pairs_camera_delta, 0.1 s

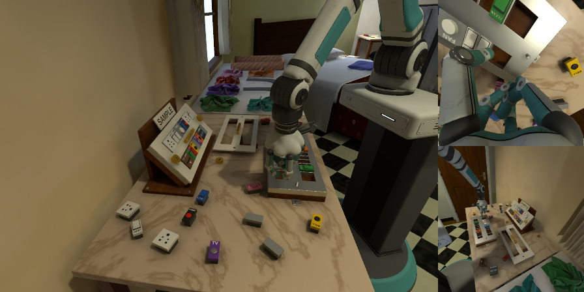R 192 75 691, 10 81 58, -50 55 -67, 47, tips 0 -59 146, -20 7 91, 10 15 148, -10 14 147, 14 4 117. Base. Camera 1294, -5 -86 -51

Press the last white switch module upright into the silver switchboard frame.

position x=-8 y=+12 z=-18 rotation rx=-2.5 ry=-16.5 rz=-9.2 grip=-1 thumb thumb_x=+0 thumb_y=+0 thumb_z=+0 index index_x=+0 index_y=-1 index_z=+2 middle middle_x=+0 middle_y=+0 middle_z=+0 ring ring_x=+0 ring_y=+0 ring_z=+0 little little_x=+3 little_y=+2 little_z=-4
